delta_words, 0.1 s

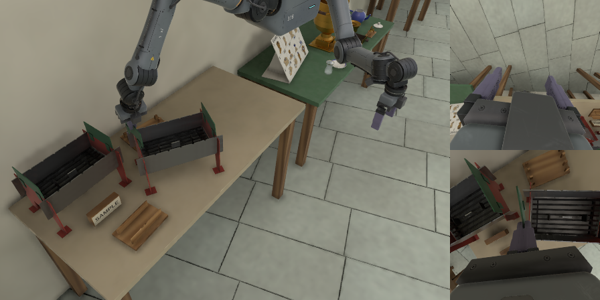R -342 866 1003, -21 93 30, 82 0 57, 3. L 573 866 1027, 0 100 0, -71 0 -70, 94. Base. Camera 1937, 0 71 71, 100 1 0

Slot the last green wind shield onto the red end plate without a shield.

R left 3 down 7 away 18 cw 8 close 3 L right 0
